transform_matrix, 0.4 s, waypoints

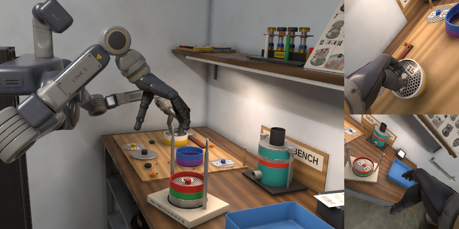R 340 -429 355, 0 0 -100, 100 0 0, 96, tips 15 -12 123, 21 106 124, 4 106 125, -13 107 122, -28 104 102. L 614 423 70, 0 -1 -100, -97 26 0, 22, tips 15 -28 124, 21 -66 126, 4 -65 125, -13 -61 122, -28 -63 109. Base. Camera 152 -1256 589, 25 94 -24, 97 -25 2
right matrix: 0.002 1.000 -0.002 0.340 1.000 -0.002 0.001 -0.429 0.001 -0.002 -1.000 0.355; gripper: 0.096; thumb: 0.015 -0.012 0.123; index: 0.021 0.106 0.124; middle: 0.004 0.106 0.125; ring: -0.013 0.107 0.122; little: -0.028 0.104 0.102
left matrix: -0.256 -0.967 -0.001 0.614 -0.967 0.256 -0.014 0.423 0.014 -0.003 -1.000 0.070; gripper: 0.022; thumb: 0.015 -0.028 0.124; index: 0.021 -0.066 0.126; middle: 0.004 -0.065 0.125; ring: -0.013 -0.061 0.122; little: -0.028 -0.063 0.109
base: 0.000 0.000 0.000

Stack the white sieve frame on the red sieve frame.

right matrix: 0.002 1.000 -0.001 0.339 1.000 -0.002 0.003 -0.430 0.003 -0.001 -1.000 0.355
left matrix: -0.256 -0.967 -0.002 0.613 -0.967 0.256 -0.005 0.423 0.005 0.001 -1.000 0.092; gripper: 0.050; thumb: 0.015 -0.014 0.124; index: 0.021 -0.080 0.126; middle: 0.004 -0.079 0.125; ring: -0.013 -0.080 0.122; little: -0.027 -0.082 0.110
